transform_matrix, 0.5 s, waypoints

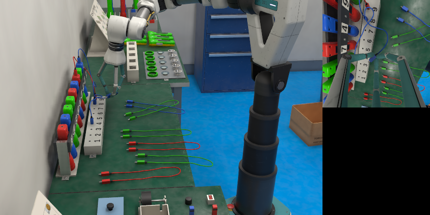R 527 -341 147, 10 -13 -99, -75 65 -16, 6, tips 0 -13 199, 4 4 197, -7 4 197. Base. Camera 1041 1111 863, -41 -79 -45, -89 46 0
matrix: -0.658 -0.747 0.096 0.527 -0.753 0.646 -0.128 -0.341 0.034 -0.156 -0.987 0.147; gripper: 0.006; thumb: 0.000 -0.013 0.199; index: 0.004 0.004 0.197; middle: -0.007 0.004 0.197
base: 0.000 0.000 0.000

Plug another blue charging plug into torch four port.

matrix: -0.137 -0.977 0.163 0.538 -0.972 0.100 -0.214 -0.360 0.193 -0.187 -0.963 0.266; gripper: 0.004; thumb: 0.000 0.004 0.193; index: -0.012 -0.007 0.189; middle: 0.007 -0.005 0.190
